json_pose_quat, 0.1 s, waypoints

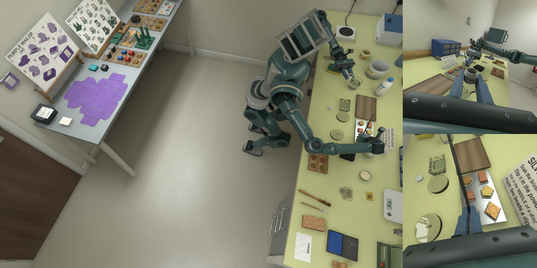R 546 -239 858, 0 71 -70, 100 0 0, 5. L 400 86 976, 43 -90 -6, -90 -43 0, 24. Base. Camera -56 -1132 2184, -22 42 -88, 94 32 -8
{"right": {"position": [0.546, -0.239, 0.858], "rotation": [0.275, -0.653, -0.651, -0.272], "gripper": 0.005}, "left": {"position": [0.400, 0.086, 0.976], "rotation": [0.366, 0.614, -0.389, 0.581], "gripper": 0.024}, "base": [0.000, 0.000, 0.000]}

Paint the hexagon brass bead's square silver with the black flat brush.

{"right": {"position": [0.544, -0.239, 0.856], "rotation": [0.271, -0.653, -0.651, -0.275], "gripper": 0.000}, "left": {"position": [0.401, 0.085, 0.975], "rotation": [0.364, 0.619, -0.387, 0.579], "gripper": 0.000}, "base": [0.000, 0.001, 0.000]}
